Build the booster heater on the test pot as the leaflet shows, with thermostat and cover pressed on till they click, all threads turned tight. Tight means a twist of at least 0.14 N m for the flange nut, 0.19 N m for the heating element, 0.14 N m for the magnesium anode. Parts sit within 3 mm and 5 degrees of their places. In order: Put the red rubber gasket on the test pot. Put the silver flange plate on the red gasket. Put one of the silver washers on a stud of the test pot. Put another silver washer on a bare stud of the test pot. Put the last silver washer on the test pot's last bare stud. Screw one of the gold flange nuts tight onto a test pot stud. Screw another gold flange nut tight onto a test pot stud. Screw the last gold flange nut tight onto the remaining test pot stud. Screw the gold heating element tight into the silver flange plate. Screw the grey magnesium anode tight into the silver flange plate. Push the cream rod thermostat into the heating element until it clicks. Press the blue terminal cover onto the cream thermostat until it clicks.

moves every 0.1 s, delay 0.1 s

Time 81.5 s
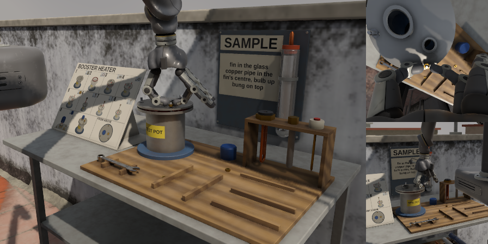C515 R490553490507599512599492508012t500481658i530620662m500516660r470620661e440412432

R500500500497447492500i500504496
R499500500498447492500r500505496
R499500500498448492500i500503497
R500499500497452493500i500503497r500502498
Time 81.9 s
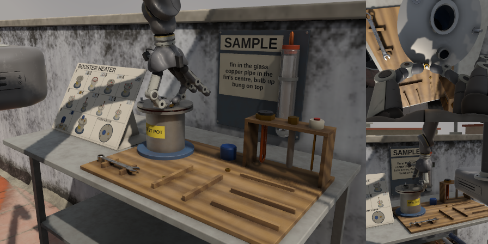C515 R490553490509599514559483579012t500481658i530621660m500516660r470624658e448410427

R500499500498470495500
hold
Ri500503497
hold
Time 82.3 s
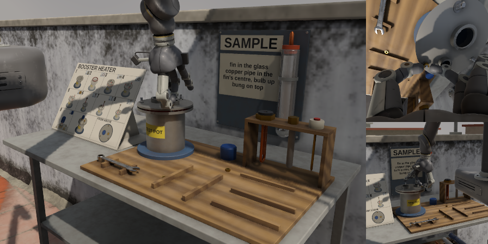C515 R490553490509598516526482595012t500481658i530620661m500516660r470625657e450410425

Rt500505499i500505496m500495499
hold
R499501500500501501500t500505500m500495500
R499501500500502501500t500500499m500499499
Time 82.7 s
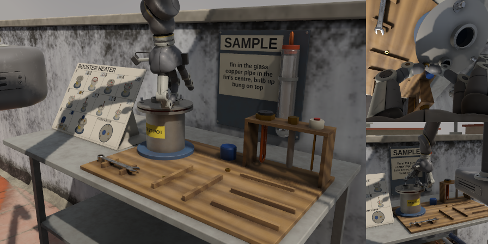C515 R490553490509598516527482595007t500483658i530622659m500514660r470624657e450410425

R500501500500506502500t500508495i500500499m500486492r500496503
R500501500501525505500t500516489i500496503m500474481r500493506
R500500500502544507500t500522485i500493506m500466473r500492506
R501500500502552508500i500494505r500492506
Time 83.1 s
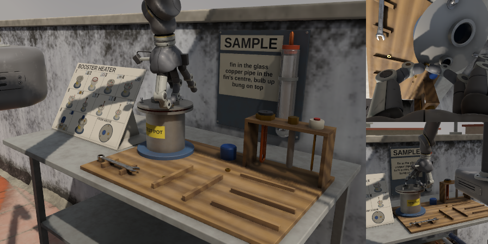C515 R490553490508599514552484584007t500483658i530617664m500514660r470620661e447410427

R501500499502553508500t500522484i500495504m500465473r500492506
R500501499502553507500i500495503r500492505
R500501499502553507500t500523484i500496503r500492505e478506514
R500501499502553506500r500492505
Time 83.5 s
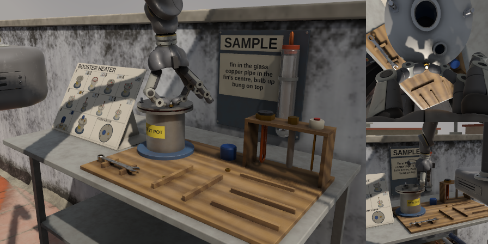C515 R490553490506599511598492518005t500484659i530608670m500513660r470609668e439413433

R499501499502553506500i500501499r500492505
R499501499502553506500r500492505
R500501499502553506500r500492504
R499502499502553505500
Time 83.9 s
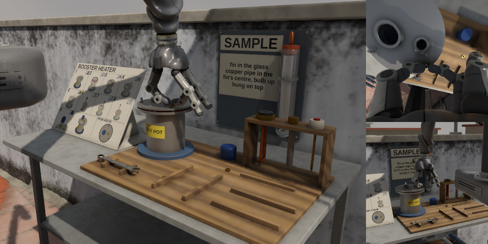C515 R490553489505599510580502440005t500484659i530604673m500512660r470600674e430416439

R499502499502553505500
R499502499502553505500t500523483m500467474r500498501
R499502500501553505500
R499502500501553505500
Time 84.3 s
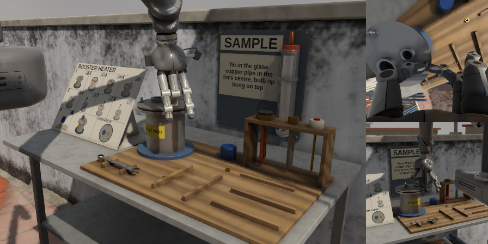C515 R490553489505599509509509401005t500484659i530603673m500512660r470596676e420422444

R499502500502553504500
R499502499502553504500
R500502499502553505500
R500502500502553505500
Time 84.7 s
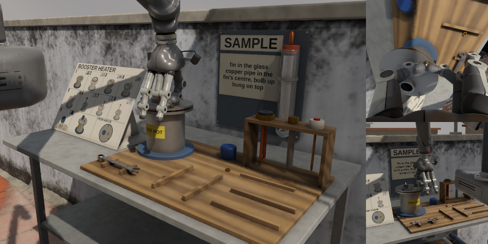C515 R489553490505600508433510426005t500484659i530603673m500512660r470595676e411430449

R500502499502550504500
R500502499501530502500
R500502499500510501500
R500502498500501501500
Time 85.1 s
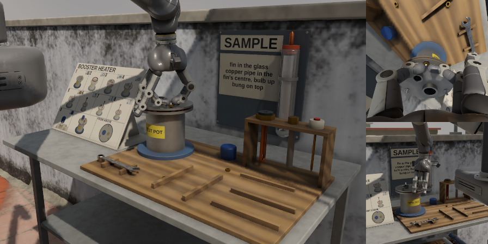C515 R489553490506600508403507476005t500484659i530603673m500512660r470595676e406436452

hold
Rt500518487i500504498m500474482
R500502498500498500500t500507496i500501499m500490495
R500502498499493500500t500499500i500499500m500501500
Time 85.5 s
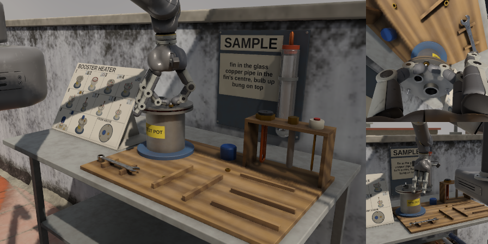C515 R489553490505600508403507476005t500484659i530604673m500512660r470595676e406436452

R500502498498475499500t500498500i500499501m500502500
R500502498498456497500t500496500i500496502m500504500
R500501498498447496500t500496500m500504500
R500501498497445496500i500501499m500503500r500504498
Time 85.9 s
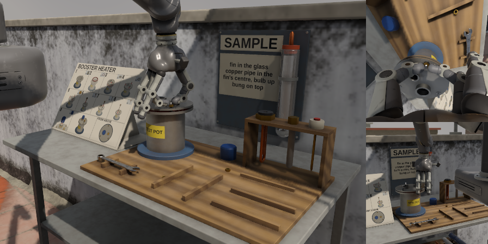C515 R489554490505600508424509435010t500481659i530601674m500514660r470595676e412429449

R501500499497445495500t500498500i500502499
R501500500498446495500
R501500500498447496500
R501500500498447495500
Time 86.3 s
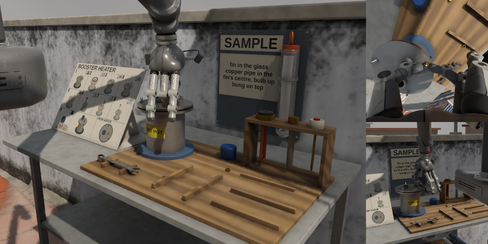C515 R490554489505599509499509400014t500479659i530602674m500516660r470598675e422421444

R501500500498447495500i500505498r500505498
R500499499498447495500t500501499i500515490r500515491
R501499500498447495500t500502499i500516488r500516490
R501500501498446494500i500510493r500515489
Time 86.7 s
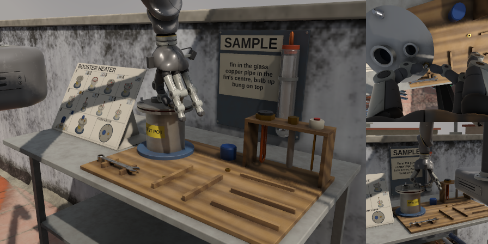C515 R490554489506599510573503432014t500479659i530611668m500516660r470608670e431416438

R500500501498447494500t500502500i500505496r500512491
R500500500498447494500i500505496r500509493
R500499500498447493500t500501500i500507494
R500499500498447493500i500506494r500502498
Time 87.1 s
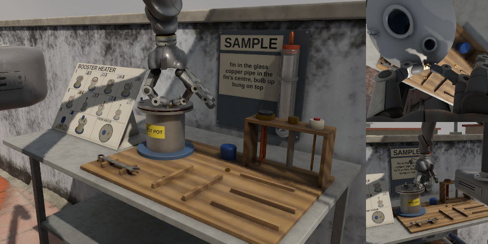C515 R490554490507599512599492508012t500481658i530619662m500516660r470623658e440412432

R500500501498447493500r500501499
R500500500498447492500i500503497
R499500500497447492500
R499499500498451492500
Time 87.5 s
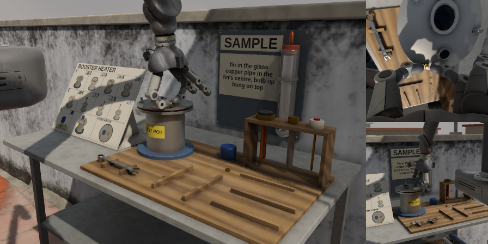C515 R490554490508599514559484579012t500481658i530620661m500516660r470625657e448410427

R500500500499471495500
R500500499499491499500i500505496
hold
R500500500500501500500i500503497
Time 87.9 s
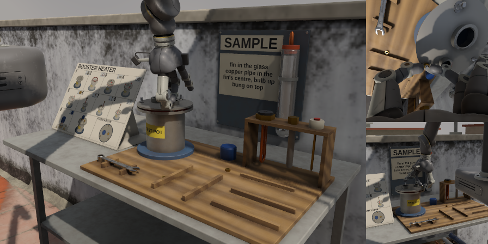C515 R490553490508598515526483595012t500481658i530623658m500516660r470625657e451410425

hold
Rt500505499m500496500
Rm500495500
R500500500501501500500t500505500m500495500
